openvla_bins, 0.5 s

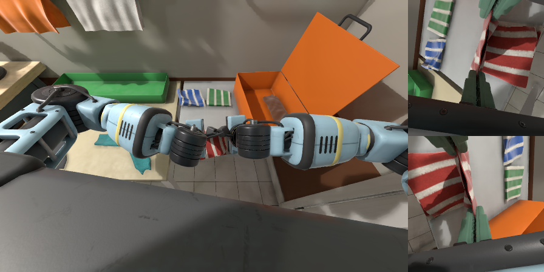R 87 -19 511, -12 -14 98, -9 -98 -15, 3. L -12 -8 504, 11 -15 98, 8 99 14, 3. Base. Head 9 57. Camera 1301, 0 -54 -84

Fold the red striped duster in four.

130 152 136 157 123 125 6 130 154 134 158 121 125 11 128 128 128 128 128
